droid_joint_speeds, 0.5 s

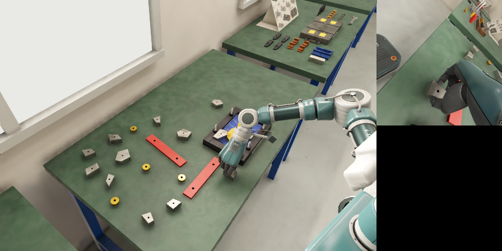R joints 89 53 -110 95 127 -59 -84, 471 -147 868, 1 1 -100, -31 95 0, 14, tips 15 27 124, 15 68 125, 6 44 69, -10 40 61, -21 39 56. Torso joints 688. Base. Camera 99 374 1696, 56 -45 -69, -61 -79 2

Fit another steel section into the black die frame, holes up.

[0.06, 0.03, 0.01, 0.04, 0.00, -0.02, 0.07, 1.00, 0.000, 0.000, 0.000, 0.000, 0.000, 0.000, 0.000, 0.000, -0.007, 0.000, 0.002, -0.006, -0.002, 0.003, -0.007, 0.000, 0.000, 0.000, 0.000]
